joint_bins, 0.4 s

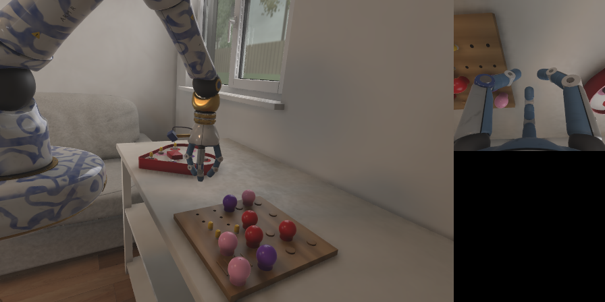R joints 34 43 50 114 -46 45 -24, 480 42 89, 1 1 -100, 39 92 1, 32, tips 0 -24 146, 20 12 146, -21 12 146. Torso joints 534. Camera 287 -603 352, 36 89 -27, 93 -36 8

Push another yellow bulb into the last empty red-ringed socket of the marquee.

174 124 126 134 132 123 87 58 128 128 128 128 128 128 128 128 128 128
